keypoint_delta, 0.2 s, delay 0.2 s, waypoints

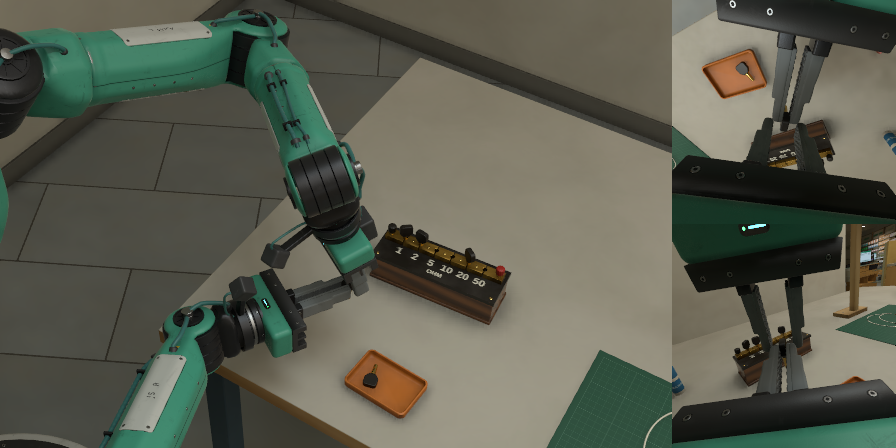R 28 1015 858, 90 0 44, 44 -1 -90, 7. L 48 1001 869, 22 97 12, -43 -1 90, 26. Camera 1942, 2 72 70, 100 -2 0

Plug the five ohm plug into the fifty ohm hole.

R501501500502500493496500505 L499500501513500474490499521
